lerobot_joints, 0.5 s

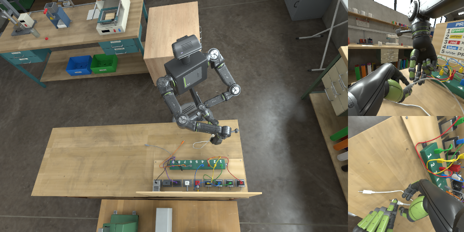R joints 81 10 -87 56 81 -106 64, 496 -92 97, -74 -1 -67, 61 -42 -67, 24, tips 15 27 124, 23 66 125, 6 66 125, -10 40 66, -21 39 60. L joints 55 8 -100 104 -19 -100 146, 472 -74 79, 65 -43 -62, -72 -61 -34, 0, tips 16 -36 124, 16 -57 126, 7 -45 63, -10 -43 56, -22 -42 51. Torso joints 469. Base. Camera 863 -439 1492, -44 12 -89, 52 84 -15
{"right_j1.pos": 81.1, "right_j2.pos": 10.0, "right_j3.pos": -87.5, "right_j4.pos": 55.8, "right_j5.pos": 80.9, "right_j6.pos": -106.1, "right_j7.pos": 63.9, "right_grip.pos": 25, "right_thumb_x.pos": 15.1, "right_thumb_y.pos": 27.4, "right_thumb_z.pos": 124.4, "right_index_x.pos": 23.4, "right_index_y.pos": 66.0, "right_index_z.pos": 124.9, "right_middle_x.pos": 6.3, "right_middle_y.pos": 66.4, "right_middle_z.pos": 125.0, "right_ring_x.pos": -9.8, "right_ring_y.pos": 40.2, "right_ring_z.pos": 65.9, "right_little_x.pos": -21.4, "right_little_y.pos": 38.9, "right_little_z.pos": 59.5, "left_j1.pos": 55.5, "left_j2.pos": 8.3, "left_j3.pos": -100.4, "left_j4.pos": 103.7, "left_j5.pos": -18.8, "left_j6.pos": -99.6, "left_j7.pos": 146.2, "left_grip.pos": 0, "left_thumb_x.pos": 15.8, "left_thumb_y.pos": -36.3, "left_thumb_z.pos": 123.9, "left_index_x.pos": 15.8, "left_index_y.pos": -56.8, "left_index_z.pos": 125.8, "left_middle_x.pos": 6.5, "left_middle_y.pos": -44.9, "left_middle_z.pos": 62.6, "left_ring_x.pos": -10.0, "left_ring_y.pos": -43.3, "left_ring_z.pos": 55.7, "left_little_x.pos": -21.9, "left_little_y.pos": -41.7, "left_little_z.pos": 50.5, "t1.pos": 468.5, "forward.pos": 0.0, "left.pos": 0.0, "turn_left.pos": 0.0}

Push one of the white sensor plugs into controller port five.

{"right_j1.pos": 79.9, "right_j2.pos": 10.3, "right_j3.pos": -87.6, "right_j4.pos": 57.6, "right_j5.pos": 80.6, "right_j6.pos": -105.7, "right_j7.pos": 65.4, "right_grip.pos": 25, "right_thumb_x.pos": 15.0, "right_thumb_y.pos": 27.7, "right_thumb_z.pos": 124.5, "right_index_x.pos": 24.0, "right_index_y.pos": 65.9, "right_index_z.pos": 124.8, "right_middle_x.pos": 6.3, "right_middle_y.pos": 66.5, "right_middle_z.pos": 124.6, "right_ring_x.pos": -9.9, "right_ring_y.pos": 40.4, "right_ring_z.pos": 65.2, "right_little_x.pos": -21.2, "right_little_y.pos": 38.9, "right_little_z.pos": 59.6, "left_j1.pos": 55.5, "left_j2.pos": 8.3, "left_j3.pos": -100.4, "left_j4.pos": 103.7, "left_j5.pos": -18.8, "left_j6.pos": -99.6, "left_j7.pos": 146.2, "left_grip.pos": 0, "left_thumb_x.pos": 17.2, "left_thumb_y.pos": -49.5, "left_thumb_z.pos": 119.6, "left_index_x.pos": 18.8, "left_index_y.pos": -42.5, "left_index_z.pos": 120.0, "left_middle_x.pos": 6.5, "left_middle_y.pos": -44.9, "left_middle_z.pos": 62.6, "left_ring_x.pos": -10.2, "left_ring_y.pos": -43.5, "left_ring_z.pos": 55.6, "left_little_x.pos": -21.6, "left_little_y.pos": -41.7, "left_little_z.pos": 50.4, "t1.pos": 468.5, "forward.pos": 0.0, "left.pos": 0.0, "turn_left.pos": 0.0}
